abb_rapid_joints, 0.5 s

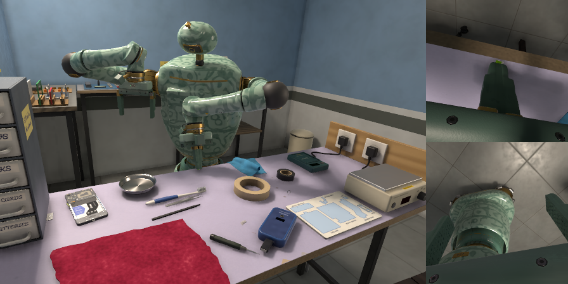R joints 128 50 -83 130 -109 122 -140, 411 -184 176, 0 -1 -100, 1 -100 1, 110. L joints 116 18 -106 121 -139 109 -74, 468 71 15, 28 19 -94, -58 81 -1, 0. Torso joints 142. Base. Camera 1306 235 419, -93 -13 -34, -15 99 5
T_ROB_R: MoveAbsJ [127.8,49.7,-82.8,130.3,-109.1,122.1,-139.8], vmax, fine, tool0;
T_ROB_R: g_MoveTo 110.0;
T_ROB_L: MoveAbsJ [116.5,17.5,-105.9,121.1,-139.4,108.6,-74.5], vmax, fine, tool0;
T_ROB_L: g_MoveTo 0.0;
Set_torso [141.9];
Set_base [0.0,0.0,0.0];

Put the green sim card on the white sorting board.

T_ROB_R: MoveAbsJ [127.9,49.7,-82.8,130.2,-109.1,122.1,-139.9], vmax, fine, tool0;
T_ROB_L: MoveAbsJ [116.1,16.9,-105.9,121.4,-139.4,108.7,-73.7], vmax, fine, tool0;
Set_base [-0.1,0.0,0.0];
